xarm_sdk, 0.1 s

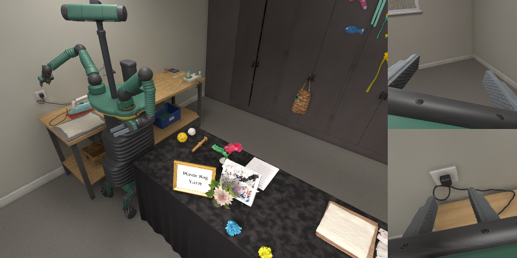R 268 -739 394, 1 -72 -69, -100 -1 0, 54. L 297 368 383, 95 -30 -11, -32 -89 -31, 110. Base. Camera 909 1544 1266, -64 -52 -57, -64 77 1
right.set_servo_cartesian([267.5, -738.7, 394.1, -179.9, -46.1, -89.7])
right.set_gripper_position(418)
left.set_servo_cartesian([297.0, 368.4, 382.8, -109.7, -70.8, -88.9])
left.set_gripper_position(850)
base.move(0.0, 0.0, 0.0)

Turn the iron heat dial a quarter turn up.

right.set_servo_cartesian([251.7, -705.1, 359.3, -180.0, -50.3, -89.4])
left.set_servo_cartesian([297.0, 368.3, 383.1, -109.8, -70.8, -88.9])
base.move(0.0, 0.2, 0.0)
